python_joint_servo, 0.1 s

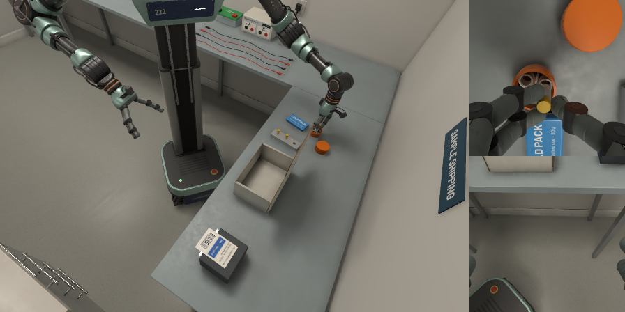R joints -46 50 137 47 -33 71, 329 -200 190, 53 52 -67, 71 -71 0, 126, tips 0 -75 146, 12 74 147, -12 74 147. L joints 8 42 73 41 -86 102, 438 530 76, 0 0 -100, 39 -92 0, 3, tips 0 11 146, 12 -10 147, -12 -8 147. Torso joints 881. Base. Camera 1029 -156 882, -53 25 -81, 33 94 7
right.servo_j([-0.807, 0.877, 2.385, 0.816, -0.578, 1.240])
right.gripper.move(0.126)
right.move_thumb(0.000, -0.075, 0.146)
right.move_index(0.012, 0.074, 0.147)
right.move_middle(-0.012, 0.074, 0.147)
left.servo_j([0.141, 0.727, 1.283, 0.719, -1.494, 1.785])
left.gripper.move(0.003)
left.move_thumb(0.000, 0.011, 0.146)
left.move_index(0.012, -0.010, 0.147)
left.move_middle(-0.012, -0.008, 0.147)
torso.move(0.881)
base.move(0.000, 0.000, 0.000)

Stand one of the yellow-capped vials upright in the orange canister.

left.servo_j([0.139, 0.719, 1.273, 0.711, -1.484, 1.780])
left.gripper.move(0.000)
left.move_thumb(0.000, 0.009, 0.145)
left.move_index(0.012, -0.008, 0.146)
left.move_middle(-0.012, -0.006, 0.146)
